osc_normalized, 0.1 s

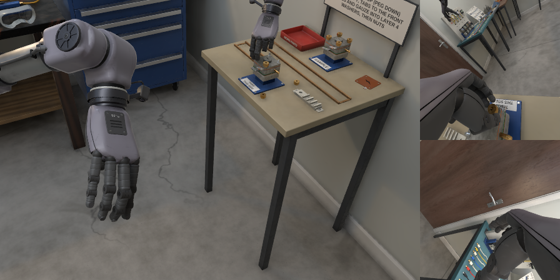R 339 -368 291, -13 -48 -87, 90 -42 9, 96, tips 15 -12 123, 26 105 124, 5 106 125, -16 106 122, -40 102 103. L 218 494 106, -1 1 -100, -15 99 1, 22, tips 16 -29 124, 22 -66 125, 5 -64 125, -12 -42 56, -28 -40 52. Base. Camera 700 -662 797, -37 65 -66, 86 52 3

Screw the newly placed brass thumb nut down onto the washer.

[0.000, 0.000, 0.000, 0.000, 0.000, 0.000, -1.00, 0.000, 0.000, 0.000, 0.000, 0.000, 0.000, 0.000, 0.000, 0.000, 0.000, 0.000, 0.000, 0.000, 0.000, 0.000, 0.000, 0.000, 0.000, 0.000, -0.003, 0.307, 0.58, 0.000, 0.000, 0.000, 0.000, 0.000, 0.000, 0.000, 0.000, 0.000, 0.000, 0.006, 0.011, 0.004, 0.006, 0.010, 0.000, 0.000, 0.000]
